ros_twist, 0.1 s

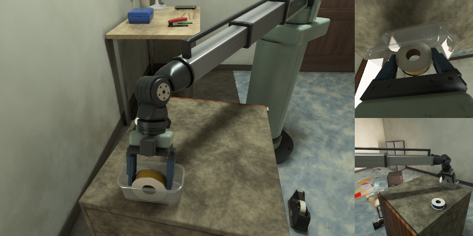R 307 -1125 51, 29 -31 -91, 74 67 0, 83. Camera 640 -1311 484, -64 53 -55, 64 76 -2

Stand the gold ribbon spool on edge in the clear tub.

twist: {linear: {x: 0.003, y: -0.001, z: -0.006}, angular: {x: 0.00, y: 0.00, z: 0.00}}
gripper: {position: 0.093}
